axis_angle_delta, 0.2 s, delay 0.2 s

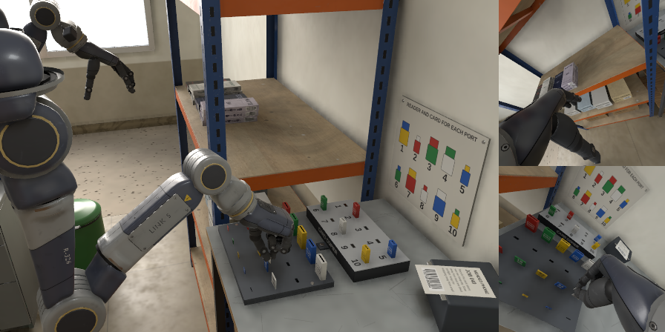R 447 -234 58, 1 -1 -100, 95 -30 1, 0, tips 15 39 124, 17 50 125, 6 44 68, -10 41 61, -21 40 55. L 326 355 259, 0 0 -100, -100 0 0, 96, tips 15 12 123, 21 -106 124, 4 -106 125, -13 -107 122, -28 -104 102. Base. Camera 66 -790 583, 46 77 -44, 85 -52 -2

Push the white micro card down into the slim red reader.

right position: 9.5 1.8 2.0; rotation: -0.09 -0.55 -0.83 2.3; thumb: 0.1 1.0 -0.4; index: 0.2 -1.1 -0.4; middle: 0.0 0.0 -0.3; ring: 0.0 0.1 -0.4; little: 0.0 0.1 -0.3
left position: 0.0 0.0 0.0; rotation: 0.98 0.16 -0.12 0.1
base: 0.0 0.0 0.0
